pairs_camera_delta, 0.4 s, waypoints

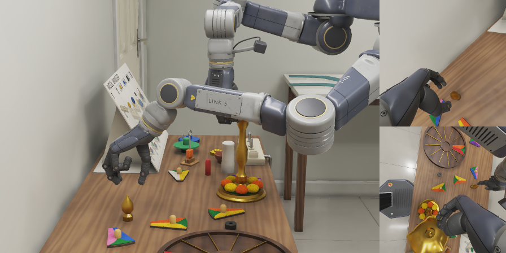R 109 -23 1414, 34 60 73, -40 79 -46, 0, tips 15 38 124, 25 49 124, 6 50 125, -10 43 56, -22 42 51. L -139 120 1317, 0 97 25, 98 5 -18, 40, tips 15 -20 124, 24 -74 125, 6 -74 125, -10 -40 66, -21 -39 60. Base. Camera 1330, 0 -97 -25

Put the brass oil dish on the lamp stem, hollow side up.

R: position x=+0 y=-1 z=+0 rotation rx=+0.1 ry=+0.0 rz=-0.1 grip=+1 thumb thumb_x=+2 thumb_y=+22 thumb_z=-10 index index_x=-4 index_y=-11 index_z=-5 middle middle_x=-1 middle_y=-10 middle_z=-5 ring ring_x=+0 ring_y=-1 ring_z=+1 little little_x=+1 little_y=-1 little_z=+1 | L: position x=-7 y=+11 z=+6 rotation rx=+0.0 ry=-5.0 rz=-0.8 grip=+1 thumb thumb_x=+0 thumb_y=+0 thumb_z=+0 index index_x=+0 index_y=-1 index_z=+0 middle middle_x=+0 middle_y=+0 middle_z=+0 ring ring_x=+0 ring_y=+0 ring_z=+1 little little_x=+1 little_y=+0 little_z=+0 | base forward=+0 left=+0 turn_left=+0.0
